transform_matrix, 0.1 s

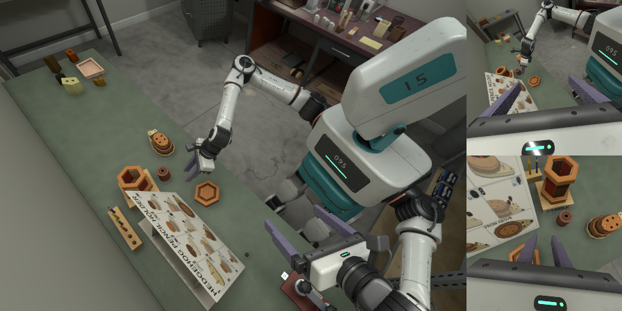R 574 -307 971, 48 -16 -86, -29 -96 1, 37. L 435 79 1266, -11 -79 -60, -97 21 -10, 128. Base. Camera 676 126 1789, -32 -44 -84, -86 50 7
right matrix: 0.826 -0.295 0.480 0.574 -0.250 -0.956 -0.156 -0.307 0.504 0.009 -0.863 0.971; gripper: 0.037
left matrix: -0.200 -0.974 -0.110 0.435 -0.574 0.207 -0.792 0.079 0.794 -0.095 -0.601 1.266; gripper: 0.128
base: 0.000 0.000 0.000

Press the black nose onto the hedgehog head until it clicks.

right matrix: 0.870 -0.142 0.471 0.564 -0.123 -0.990 -0.071 -0.252 0.477 0.004 -0.879 0.960
left matrix: -0.200 -0.974 -0.109 0.435 -0.574 0.207 -0.792 0.079 0.794 -0.095 -0.601 1.266
